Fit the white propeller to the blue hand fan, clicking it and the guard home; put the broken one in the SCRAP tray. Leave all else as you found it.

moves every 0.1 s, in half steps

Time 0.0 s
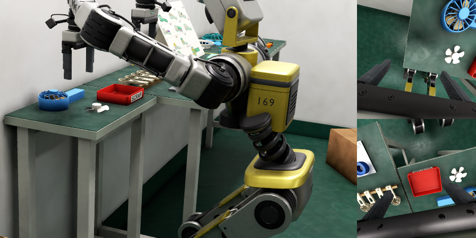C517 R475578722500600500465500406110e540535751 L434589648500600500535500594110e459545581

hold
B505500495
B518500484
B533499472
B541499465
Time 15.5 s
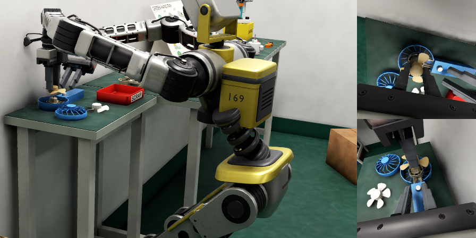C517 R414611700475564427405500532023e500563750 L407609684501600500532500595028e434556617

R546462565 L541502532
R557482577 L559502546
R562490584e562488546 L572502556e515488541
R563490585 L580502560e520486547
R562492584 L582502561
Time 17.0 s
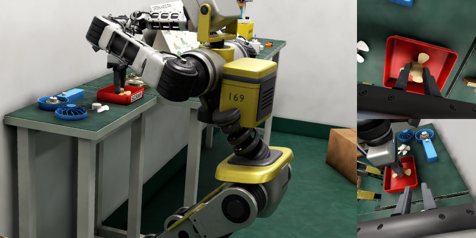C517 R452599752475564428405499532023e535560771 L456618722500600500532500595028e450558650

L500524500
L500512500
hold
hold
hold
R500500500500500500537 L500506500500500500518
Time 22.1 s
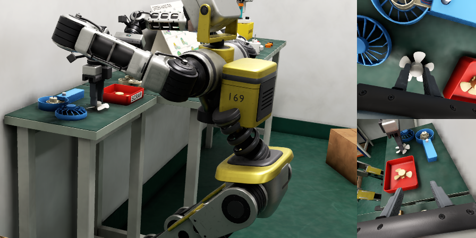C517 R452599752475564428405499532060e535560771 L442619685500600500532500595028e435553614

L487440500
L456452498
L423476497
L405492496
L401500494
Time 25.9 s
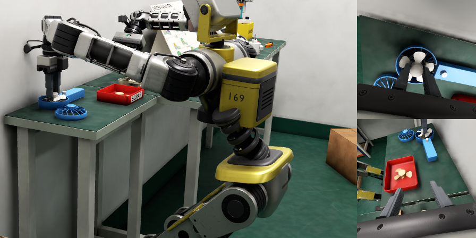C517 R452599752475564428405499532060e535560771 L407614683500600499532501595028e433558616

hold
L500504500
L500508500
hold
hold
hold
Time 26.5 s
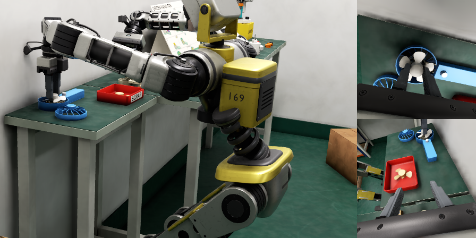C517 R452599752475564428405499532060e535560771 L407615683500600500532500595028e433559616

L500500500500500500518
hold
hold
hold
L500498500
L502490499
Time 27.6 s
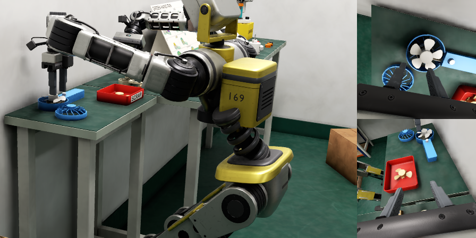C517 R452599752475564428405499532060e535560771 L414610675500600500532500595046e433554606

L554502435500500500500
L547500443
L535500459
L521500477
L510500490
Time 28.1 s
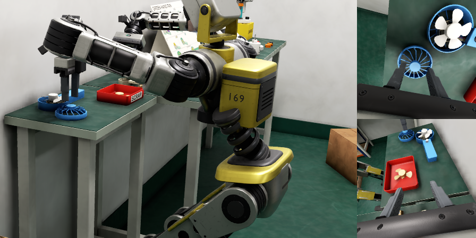C517 R452599752475564428405499532060e535560771 L425610663500600500532500595046e434553591

L502500496
hold
hold
L500508500
L502518499
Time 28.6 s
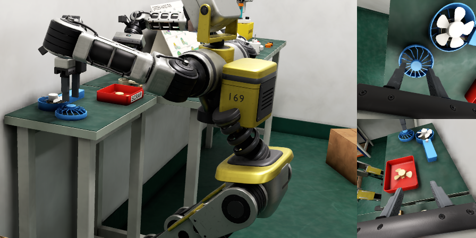C517 R452599752475564428405499532060e535560771 L425611662500600500532500595046e434554590

L502526499
L502528499
L500524500
L500520500
hold
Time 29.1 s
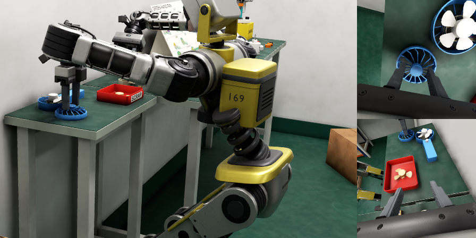C517 R452599752475564428405499532060e535560771 L425617662500600500532500595046e434556590

hold
L500502500500500500460
L500502500500500500460
L500502500500500500460
L499502498500500500490
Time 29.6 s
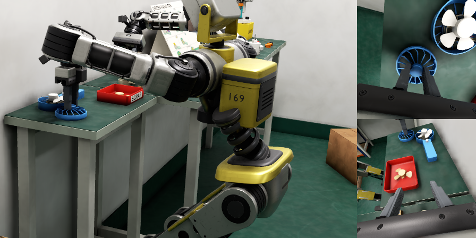C517 R452599752475564428405499532060e535560771 L426618662500600500532500595026e433556590

L499502498500500500490
L500492500500500500490
L500478500e504486502
L498454501e507476500
L497438502e508472504
L483442520e505476524
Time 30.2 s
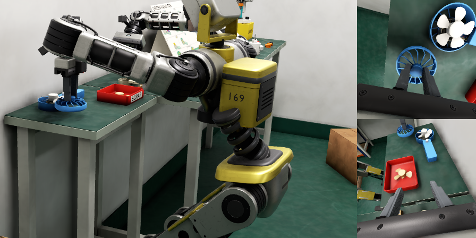C517 R452599752475564428405499532060e535560771 L425609662500600500532500595026e435552590

L465458541
L450480560
L440496570
L438504568
L445504560
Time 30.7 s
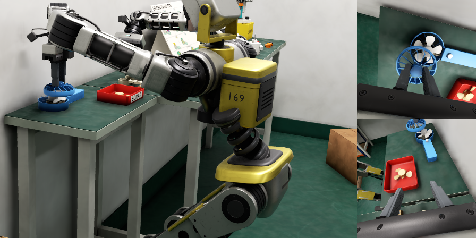C517 R452599752475564428405499532060e535560771 L412604677501600500532500595026e434552609

L461502544
L477502527
L490502513
hold
hold
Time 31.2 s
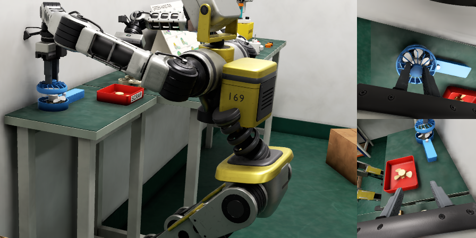C517 R452599752475564428405499532060e535560771 L406604684500600500532500595026e435554618

hold
L502508499
L503518498
L503526498
L503526498
L503522500
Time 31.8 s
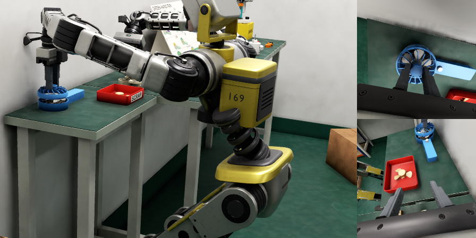C517 R452599752475564428405499532060e535560771 L407609683500600500532500595026e434556616

L500518500
L500514500
L500512500
L500508500
hold
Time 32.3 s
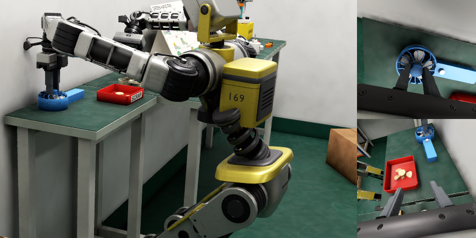C517 R452599752475564428405499532060e535560771 L407612683499600500532500595026e434557616

hold
L500514500
L500524500
L500534500e498508501
L500542500
L500542500
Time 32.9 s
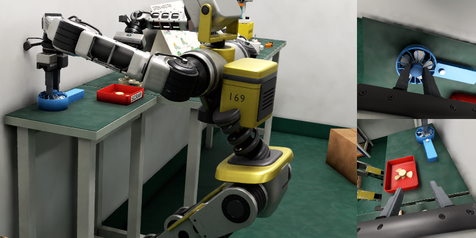C517 R452599752475564428405499532060e535560771 L407612683499600501532500595026e434557616

L500542500
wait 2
L500530500
L500516500
L500504500
L500494500
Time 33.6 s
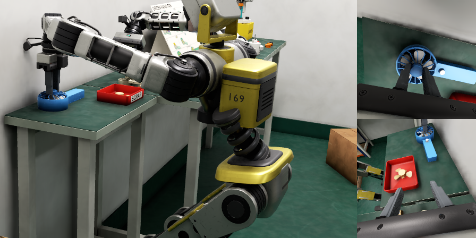C517 R452599752475564428405499532060e535561771 L407612683500600500532500595026e434557616

L500490500
hold
hold
hold
L500504500
L500508500
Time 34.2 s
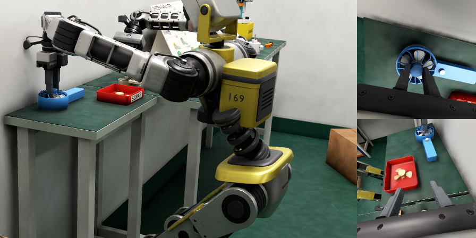C517 R452599752475564428405499532060e535560771 L407611683500600500532500595026e434557616

L500506500
hold
hold
L500500500500500500539
hold
hold
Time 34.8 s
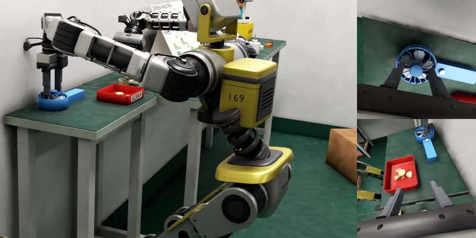C517 R452599752475564428405499532060e535560771 L407612683500600500532500595053e434557616

hold
L500492500
L500480500
L504462502
L512448503
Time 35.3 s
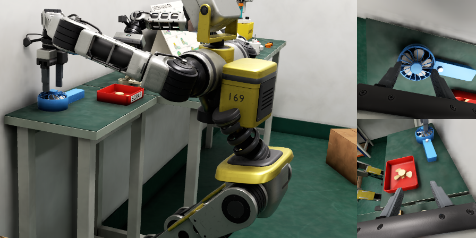C517 R452599752475564428405499532060e535560771 L407608683500600500532500595065e434555616

L529440506
L547436510
L550444510
L539462509
L521480505
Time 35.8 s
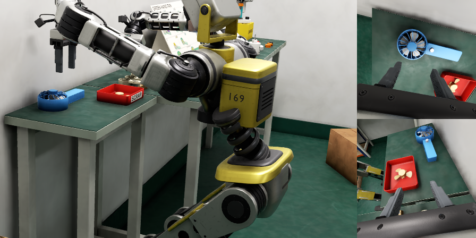C517 R452599752475564428405499532060e535560771 L417593686500600500532500595065e437548617

hold
hold
hold
hold
hold
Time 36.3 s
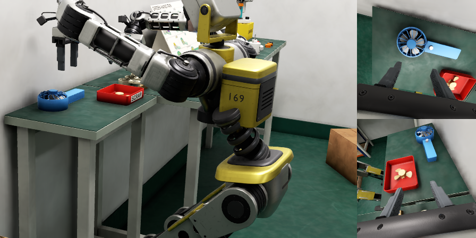C517 R452599752475564428405499532060e535560771 L418592686500600500532500595065e438547617

hold
hold
hold
hold
hold
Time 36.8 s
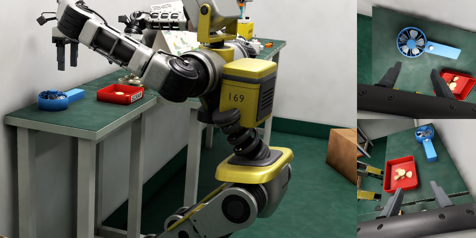C517 R452599752475564428405499532060e535560771 L418592686500600500532500595065e438547617

done
